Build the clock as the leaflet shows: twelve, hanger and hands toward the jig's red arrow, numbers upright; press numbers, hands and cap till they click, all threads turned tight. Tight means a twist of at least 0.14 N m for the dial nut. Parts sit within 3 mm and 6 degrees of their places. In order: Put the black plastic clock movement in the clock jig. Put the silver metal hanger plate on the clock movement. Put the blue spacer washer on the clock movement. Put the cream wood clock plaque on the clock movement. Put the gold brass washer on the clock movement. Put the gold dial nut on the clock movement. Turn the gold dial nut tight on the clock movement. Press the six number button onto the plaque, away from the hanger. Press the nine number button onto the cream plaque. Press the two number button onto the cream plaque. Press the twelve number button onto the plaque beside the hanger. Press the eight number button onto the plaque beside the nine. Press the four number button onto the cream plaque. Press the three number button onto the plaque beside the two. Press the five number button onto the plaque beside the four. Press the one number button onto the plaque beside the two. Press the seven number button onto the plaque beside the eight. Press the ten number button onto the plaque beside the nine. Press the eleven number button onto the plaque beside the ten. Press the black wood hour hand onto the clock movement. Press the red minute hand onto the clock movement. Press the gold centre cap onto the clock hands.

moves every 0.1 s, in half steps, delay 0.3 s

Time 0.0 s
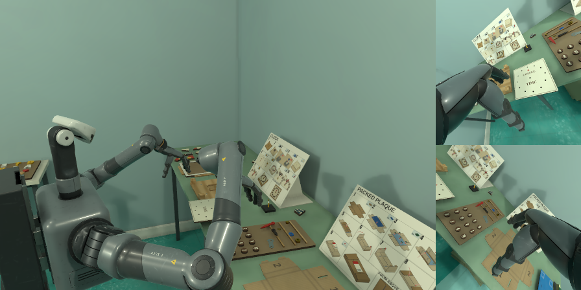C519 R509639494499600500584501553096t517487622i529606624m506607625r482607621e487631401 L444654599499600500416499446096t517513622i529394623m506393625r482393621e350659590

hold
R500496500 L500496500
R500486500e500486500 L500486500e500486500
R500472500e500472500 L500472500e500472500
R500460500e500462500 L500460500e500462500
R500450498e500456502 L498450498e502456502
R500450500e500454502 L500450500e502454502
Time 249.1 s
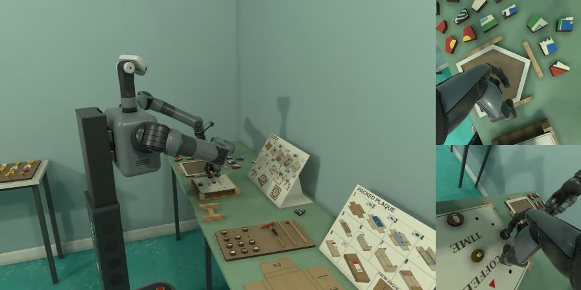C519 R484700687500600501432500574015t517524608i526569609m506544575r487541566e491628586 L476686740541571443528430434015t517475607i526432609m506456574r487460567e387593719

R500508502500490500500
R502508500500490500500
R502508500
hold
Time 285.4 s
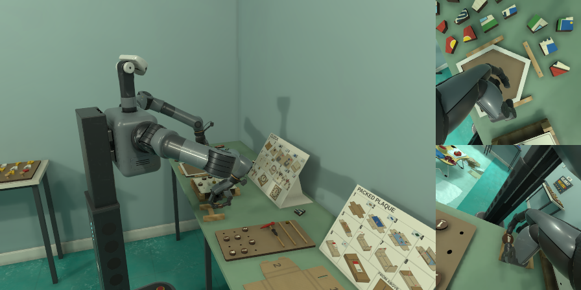C519 R492691590498600499400498498010t517528607i526564609m506544563r486542556e497614518 L475686740541571443528430434015t517475607i526432609m506456574r487460567e387593719

R478500618e515532605
R480498618502498502500e507526606
R480498618e499520609
R478500618e491516612
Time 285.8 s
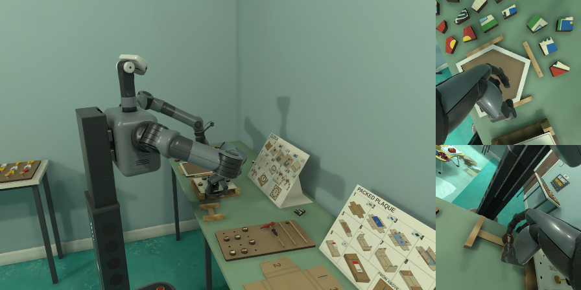C519 R487692616498600498400498497010t517528607i526564609m506544563r486542556e503621540 L475686740541571443528430434015t517475607i526432609m506456574r487460567e387593719

R481508608502498500500e482514605
R486524585e476514588
R492536556
R497540525502500500500
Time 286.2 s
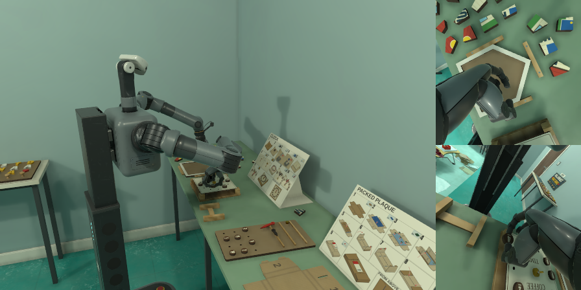C519 R483692642497600499400497496010t517528607i526564609m506544563r486542556e501625565 L475687740541571443528430434015t517475607i526432609m506456574r487460567e387593719

R501532504
R502516498
hold
hold
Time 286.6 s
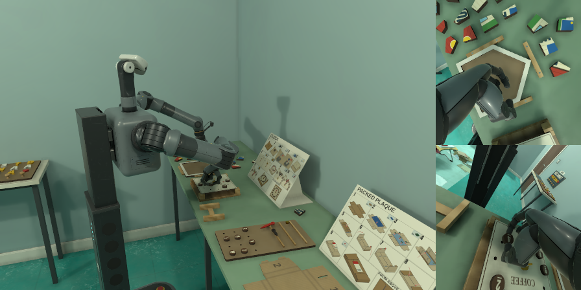C519 R481699652497600498400497495010t517528607i526564609m506544563r486542556e497628574 L475687740541571443528430434015t517475607i526432609m506456574r487460567e387593719

R500504498500506500500t502506499i499492497m500501500r500501500
R498508498500512500500t502508498i499491496
R496508499
R496506501t502510497i499491496
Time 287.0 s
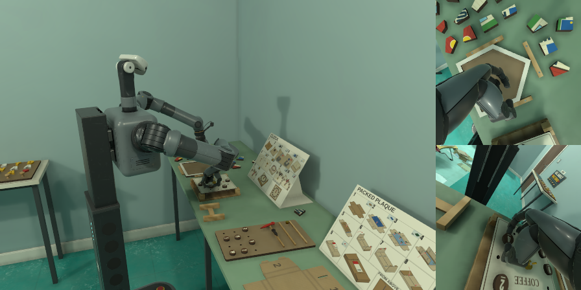C519 R481700652497600499400497495010t517528607i526564609m506544563r486542556e497629573 L475686740541571443528430434015t517475607i526432609m506456574r487460567e387593719

R496506503
R496504503
R500504500
R502504498
